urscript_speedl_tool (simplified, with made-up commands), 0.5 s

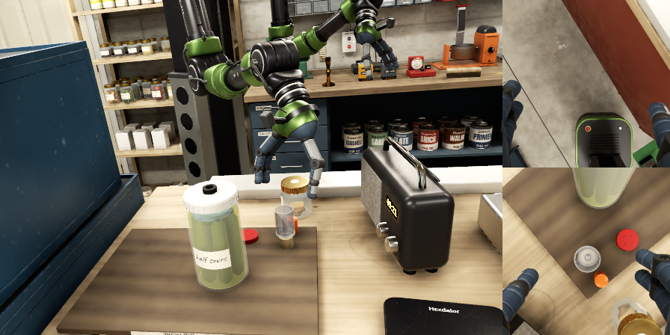R 34 322 677, -23 94 -25, -73 0 68, 101, tips 0 -59 146, 12 58 147, -12 59 146. L 374 234 1232, 28 92 -27, -70 0 -72, 126, tips 0 75 145, 12 -74 147, -12 -74 147. Base. Camera 1367, -4 39 92, 100 10 0

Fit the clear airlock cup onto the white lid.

right: speedl(in_tool([-0.007, -0.002, 0.079, 0.00, 0.00, 0.00]), a=5)
right: rq_move(120)
right: set_thumb([0.000, 0.034, 0.000])
right: set_index([0.000, -0.038, 0.000])
right: set_middle([0.000, -0.038, 0.000])
left: speedl(in_tool([0.000, 0.000, 0.000, 0.00, 0.00, 0.00]), a=5)
left: rq_move(0)
left: set_thumb([0.000, 0.000, 0.000])
left: set_index([0.000, 0.000, 0.000])
left: set_middle([0.000, 0.000, 0.000])
set_base([0.000, 0.000, 0.000])
